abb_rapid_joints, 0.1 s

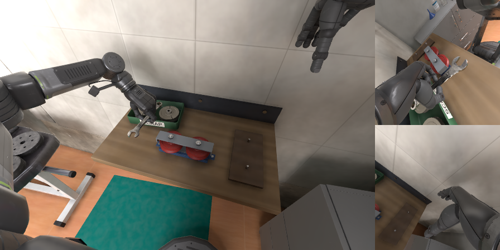R joints 116 37 -74 99 -99 100 -120, 473 -160 1264, 0 0 -100, 100 0 0, 96, tips 15 -12 123, 21 106 124, 4 106 125, -13 107 122, -28 104 102. L joints 92 55 -100 77 132 -77 -90, 468 264 967, 0 -2 -100, 24 97 -2, 6, tips 19 -31 108, 18 -59 107, 6 -45 63, -10 -43 56, -22 -42 51. Torso joints 321. Base. Head 14 46. Camera 82 -1 1414, 66 18 -73, 24 -97 -2
T_ROB_R: MoveAbsJ [116.0,36.6,-74.0,99.0,-98.9,100.4,-120.2], vmax, fine, tool0;
T_ROB_R: g_MoveTo 96.0;
T_ROB_R: Set_thumb [14.9,-12.0,123.1];
T_ROB_R: Set_index [21.1,105.7,124.2];
T_ROB_R: Set_middle [3.9,106.3,125.3];
T_ROB_R: Set_ring [-12.5,106.7,121.6];
T_ROB_R: Set_little [-28.2,104.4,102.2];
T_ROB_L: MoveAbsJ [92.2,54.7,-100.4,77.4,132.4,-76.8,-89.8], vmax, fine, tool0;
T_ROB_L: g_MoveTo 5.9;
T_ROB_L: Set_thumb [19.2,-30.9,107.7];
T_ROB_L: Set_index [18.4,-58.8,106.6];
T_ROB_L: Set_middle [6.4,-44.8,62.7];
T_ROB_L: Set_ring [-10.5,-43.4,55.5];
T_ROB_L: Set_little [-22.0,-41.9,50.5];
Set_torso [320.8];
Set_base [0.0,0.0,0.0];
Set_head [14.0,45.9];

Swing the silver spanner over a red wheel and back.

T_ROB_R: MoveAbsJ [115.9,36.7,-74.0,99.1,-99.0,100.3,-120.3], vmax, fine, tool0;
T_ROB_L: MoveAbsJ [91.6,61.3,-100.9,82.3,131.3,-73.4,-93.3], vmax, fine, tool0;
T_ROB_L: g_MoveTo 0.0;
T_ROB_L: Set_thumb [19.4,-36.4,105.3];
T_ROB_L: Set_index [19.5,-52.1,103.1];
T_ROB_L: Set_middle [6.4,-44.8,62.6];
T_ROB_L: Set_ring [-10.7,-43.7,55.4];
T_ROB_L: Set_little [-21.6,-41.9,50.4];
